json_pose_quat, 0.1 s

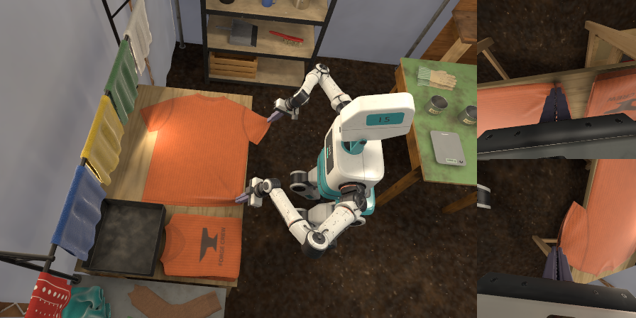R 411 -265 839, 47 1 -88, 88 1 47, 2. L 539 218 832, 50 0 -87, -1 100 0, 3. Base. Camera 570 749 2304, 0 -46 -89, -99 -10 6
{"right": {"position": [0.411, -0.265, 0.839], "rotation": [0.170, 0.680, 0.692, 0.174], "gripper": 0.002}, "left": {"position": [0.539, 0.218, 0.832], "rotation": [0.258, -0.006, 0.966, 0.000], "gripper": 0.003}, "base": [0.000, 0.000, 0.000]}

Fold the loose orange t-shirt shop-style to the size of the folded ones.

{"right": {"position": [0.391, -0.265, 0.841], "rotation": [0.141, 0.686, 0.700, 0.140]}, "left": {"position": [0.517, 0.218, 0.833], "rotation": [0.248, -0.006, 0.969, -0.002], "gripper": 0.000}}
